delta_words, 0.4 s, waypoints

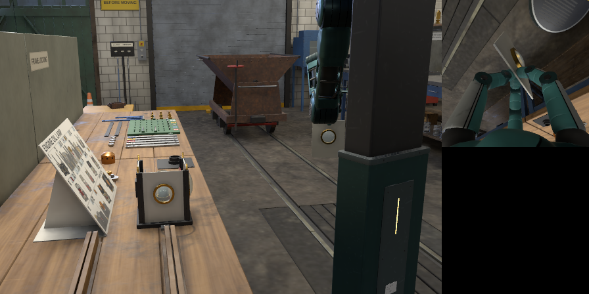R 418 309 1701, 0 100 0, -92 0 -40, 0, tips 0 -6 151, 9 5 152, -5 3 151. Base. Camera 517, 0 23 97, 100 1 0

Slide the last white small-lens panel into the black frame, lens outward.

R left 1 away 2 tipright 1 open 38t500526481i465480468m533481467 B620500500
